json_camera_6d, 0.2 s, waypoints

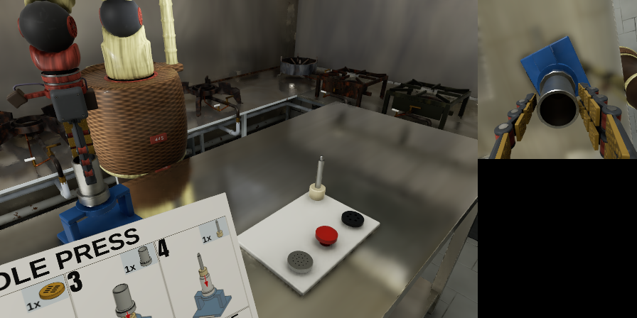R -322 18 672, 1 87 49, -48 -43 77, 62. Base. Camera 518, -1 -88 -48
{"arm": {"position": [-0.322, 0.018, 0.672], "rotation": [-0.876, 0.240, -0.418, -0.482, -0.426, 0.766], "gripper": 0.062}, "base": [0.000, 0.000, 0.000]}

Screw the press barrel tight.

{"arm": {"position": [-0.322, 0.018, 0.672], "rotation": [-0.525, 0.417, -0.742, -0.851, -0.255, 0.460], "gripper": 0.062}, "base": [0.000, 0.000, 0.000]}
